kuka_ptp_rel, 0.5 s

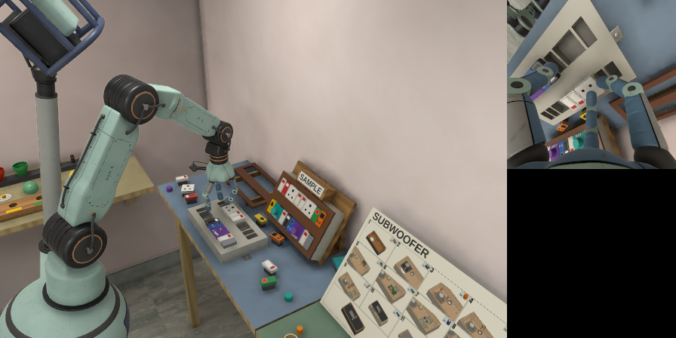R joints -26 18 103 -6 49 3, 412 205 884, 0 0 -100, 89 45 0, 48, tips 0 -62 146, 15 9 146, -15 8 147. Torso joints 177. Base. Camera 60 -991 1735, 31 80 -51, 93 -38 -2

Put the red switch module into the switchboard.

PTP_REL {A1 -7.96, A2 -0.31, A3 1.61, A4 -1.86, A5 -0.51, A6 -46.74}
GRIP(48.2)
